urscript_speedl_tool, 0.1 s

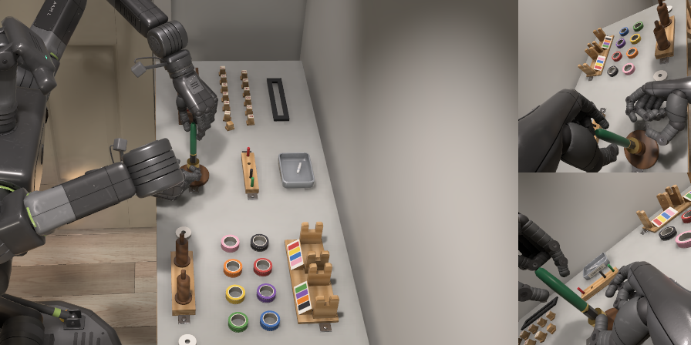R -91 1275 1394, 44 26 86, 89 0 -45, 14, tips 17 26 106, 17 68 107, 6 43 74, -10 40 66, -21 39 60. L -78 1197 1424, 0 100 0, -71 0 70, 13, tips 15 -27 124, 15 -67 125, 6 -43 73, -10 -41 66, -22 -40 59. Base. Camera 1343, 4 68 73, 100 -6 0

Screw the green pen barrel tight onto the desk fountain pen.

speedl(in_tool([0.000, 0.000, 0.000, 0.00, 0.00, 0.00]), a=5) # right
rq_move(216) # right
set_thumb([0.000, 0.000, 0.000]) # right
set_index([0.000, 0.000, 0.000]) # right
set_middle([0.000, 0.000, 0.000]) # right
set_ring([0.000, 0.000, 0.000]) # right
set_little([0.000, 0.000, 0.000]) # right
speedl(in_tool([0.009, 0.001, 0.001, -0.03, 0.04, -1.35]), a=5) # left
rq_move(219) # left
set_thumb([0.000, 0.000, 0.000]) # left
set_index([0.000, 0.000, 0.000]) # left
set_middle([0.004, -0.008, 0.013]) # left
set_ring([0.000, 0.000, 0.000]) # left
set_little([0.009, 0.011, 0.006]) # left
set_base([0.000, 0.000, 0.00])
